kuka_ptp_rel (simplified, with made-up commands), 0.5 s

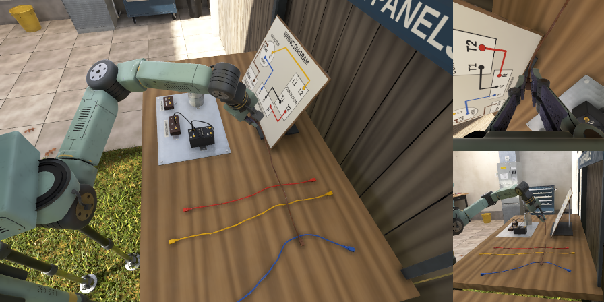R joints -62 108 75 104 97 86 28, 804 92 972, 50 17 -85, -82 -24 -52, 10. Torso joints 571. Base. Camera 494 -393 1522, 25 57 -79, 91 -41 -1

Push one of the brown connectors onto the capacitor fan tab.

PTP_REL {A1 -22.61, A2 -11.61, A3 -8.53, A4 7.76, A5 5.30, A6 -12.91, A7 -16.97}
GRIP(0.0)
SET_torso({t1 1.4})
